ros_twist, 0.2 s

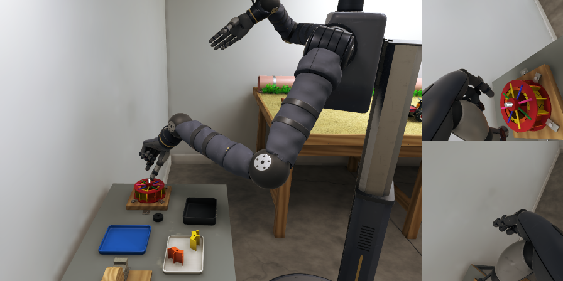R 501 -80 1359, 43 77 -47, 68 -62 -38, 96, tips 15 -12 123, 21 106 124, 4 106 125, -13 107 122, -28 104 102. L 558 314 964, 29 34 -89, -73 68 2, 33, tips 15 -15 125, 15 -83 126, 6 -43 74, -10 -40 66, -22 -39 59. Camera -30 1127 1468, 39 -84 -37, -91 -42 2

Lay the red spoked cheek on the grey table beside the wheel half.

right_twist: {linear: {x: 0.000, y: 0.000, z: 0.000}, angular: {x: 0.00, y: 0.00, z: 0.00}}
right_gripper: {position: 0.096}
right_thumb: {thumb_x: 0.000, thumb_y: 0.000, thumb_z: 0.000}
right_index: {index_x: 0.000, index_y: 0.000, index_z: 0.000}
right_middle: {middle_x: 0.000, middle_y: 0.000, middle_z: 0.000}
right_ring: {ring_x: 0.000, ring_y: 0.000, ring_z: 0.000}
right_little: {little_x: 0.000, little_y: 0.000, little_z: 0.000}
left_twist: {linear: {x: 0.041, y: -0.042, z: -0.006}, angular: {x: 0.16, y: -0.24, z: -0.05}}
left_gripper: {position: 0.023}
left_thumb: {thumb_x: 0.000, thumb_y: -0.001, thumb_z: 0.000}
left_index: {index_x: 0.000, index_y: 0.015, index_z: 0.000}
left_middle: {middle_x: 0.000, middle_y: 0.000, middle_z: 0.000}
left_ring: {ring_x: 0.000, ring_y: 0.000, ring_z: 0.000}
left_little: {little_x: 0.000, little_y: 0.000, little_z: 0.000}
